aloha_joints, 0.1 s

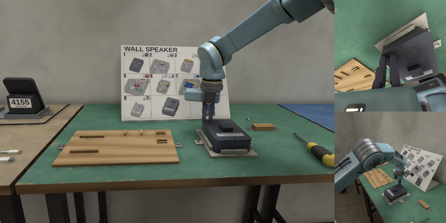R joints 33 52 41 85 -56 68 -146, 640 -94 860, 0 -1 -100, -57 -82 1, 8. Torso joints 459. Base. Camera 79 264 1091, 89 -34 -31, -35 -94 3
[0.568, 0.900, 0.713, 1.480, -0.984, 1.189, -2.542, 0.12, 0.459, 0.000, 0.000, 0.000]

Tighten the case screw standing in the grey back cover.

[0.531, 0.874, 0.643, 1.483, -0.906, 1.161, -2.123, 0.08, 0.458, 0.000, 0.000, 0.000]
